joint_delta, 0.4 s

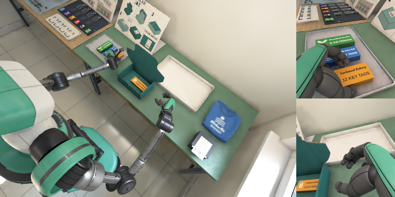R joints 21 32 7 112 56 -69 46, 561 -240 186, 23 74 -63, 95 -30 -1, 37, tips 15 21 125, 23 73 125, 6 73 125, -10 40 66, -22 39 60. L joints 44 11 -31 69 -27 -84 124, 676 253 26, 61 7 -79, -1 -99 -10, 48, tips 15 -15 124, 24 -78 125, 7 -79 125, -10 -40 66, -21 -39 60. Torso joints 243. Base. Camera 163 -381 974, 39 22 -89, 66 -74 11

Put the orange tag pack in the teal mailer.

R500500500500500500500501t500500500i500500500m500500500r500500500l500500499 L499500501495503505502500t500500500i500500500m498500501r500500500l500500500 B500500500
